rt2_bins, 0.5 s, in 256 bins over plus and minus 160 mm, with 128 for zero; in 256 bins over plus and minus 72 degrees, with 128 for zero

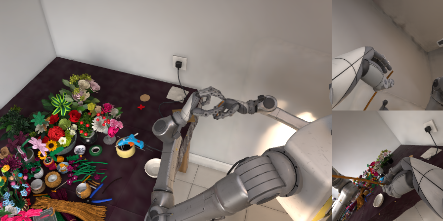R 529 47 212, -24 95 -21, 97 24 -1, 0, tips 18 44 133, 25 58 135, 7 58 134, -11 47 60. L 434 123 407, -42 -91 1, -49 22 -84, 26, tips 15 -31 134, 26 -73 135, 7 -73 135, -11 -43 70. Camera -210 648 1176, 64 -30 -71, -42 -91 0

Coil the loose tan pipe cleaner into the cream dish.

0 128 128 128 128 128 128 255 128 128 128 128 128 128 128 128 128 128 128 128 127 125 128 128 128 128 220 129 124 127 128 131 128 128 131 128 128 128 127
